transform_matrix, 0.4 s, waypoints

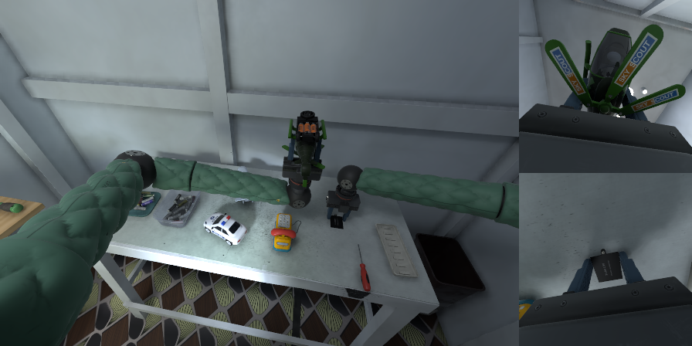R 733 -205 12, 0 0 -100, -2 -100 0, 49. L 651 -30 398, 0 1 100, -1 100 -1, 57. Base. Head 9 39. Camera 149 12 688, 76 13 -64, 16 -99 0
right matrix: 1.000 -0.017 0.005 0.733 -0.017 -1.000 0.000 -0.205 0.005 0.000 -1.000 0.012; gripper: 0.049
left matrix: 1.000 -0.009 -0.002 0.651 0.009 1.000 0.005 -0.030 0.002 -0.005 1.000 0.398; gripper: 0.057
base: 0.000 0.000 0.000
head: 0.164 0.681

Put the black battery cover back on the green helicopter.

right matrix: 1.000 -0.016 0.002 0.733 -0.016 -1.000 0.001 -0.204 0.002 -0.001 -1.000 0.018; gripper: 0.045
left matrix: 1.000 -0.009 -0.001 0.651 0.009 1.000 0.005 -0.030 0.001 -0.005 1.000 0.399; gripper: 0.047
